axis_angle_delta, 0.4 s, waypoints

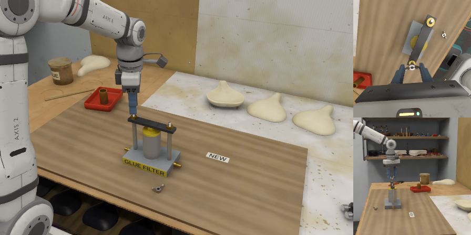R 494 -19 200, 0 0 -100, -90 -44 0, 39. Base. Camera -181 -424 657, 79 31 -54, 38 -92 3

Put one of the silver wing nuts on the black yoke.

position: -0.1 0.0 -0.9; gripper: 3.1
base: 0.0 0.0 0.0
